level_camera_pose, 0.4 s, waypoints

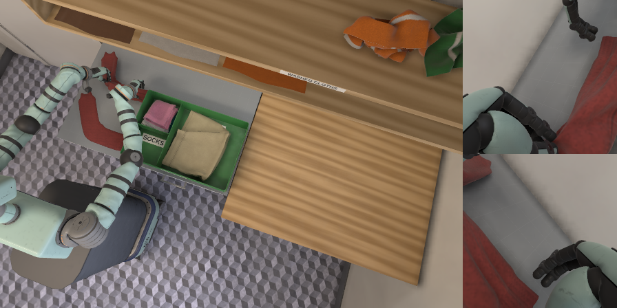R -460 1242 579, 0 100 -1, 24 1 97, 44, tips 13 11 104, 18 68 105, 3 68 105. L -616 1231 638, 1 100 0, -68 0 -73, 0, tips 12 -32 105, 18 -43 105, 4 -42 105. Base. Camera 2073, 0 98 21, 100 0 0
R385811395500600499524501597044t500500500i500500500m500500500 L346808410501600500432500427000t500500500i500500500m500500500 B500500500

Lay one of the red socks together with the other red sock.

R385817395500600500524500597046t500499500i500501500m500501500 Lt500498500i500501500
